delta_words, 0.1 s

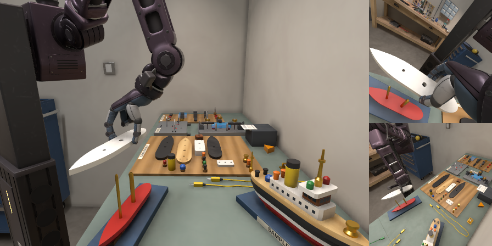R -141 159 471, -7 99 -14, -95 -2 32, 44, tips 13 11 104, 20 68 105, 5 68 105, -9 36 47, -18 35 43. Base. Camera 357, 0 26 97, 100 1 0

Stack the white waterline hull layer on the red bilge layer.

R left 5 down 10 near 7 ccw 4 close 15t502529493i499484498m499484496r500499500l500500500 B500500500
